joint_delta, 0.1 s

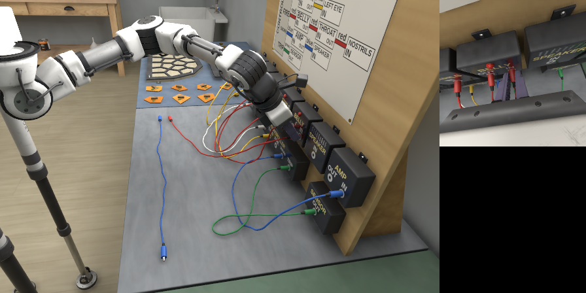R joints -33 105 89 94 -69 -73 -68, 893 -141 180, 63 1 -77, 1 -100 0, 12. Torso joints 623. Base. Camera 574 -711 574, 18 79 -58, 98 -19 5

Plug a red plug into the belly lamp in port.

R498506509504503513490510 B500500500
